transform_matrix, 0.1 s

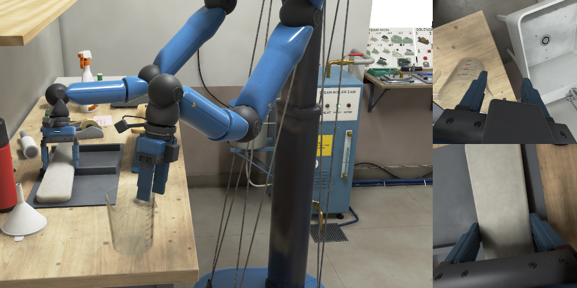R 693 -163 52, 14 35 -93, 91 -42 -2, 82. L 638 420 205, 22 8 -97, 77 59 22, 59. Base. Camera 1045 1375 726, -48 -80 -37, -86 51 1
right matrix: 0.391 0.909 0.141 0.693 0.840 -0.416 0.349 -0.163 0.376 -0.018 -0.926 0.052; gripper: 0.082
left matrix: -0.594 0.774 0.218 0.638 0.801 0.593 0.080 0.420 -0.067 0.222 -0.973 0.205; gripper: 0.059
base: 0.000 0.000 0.000

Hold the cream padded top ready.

right matrix: 0.391 0.910 0.142 0.694 0.840 -0.415 0.349 -0.162 0.376 -0.017 -0.926 0.052; gripper: 0.072
left matrix: -0.594 0.774 0.218 0.638 0.802 0.593 0.080 0.420 -0.067 0.222 -0.973 0.205
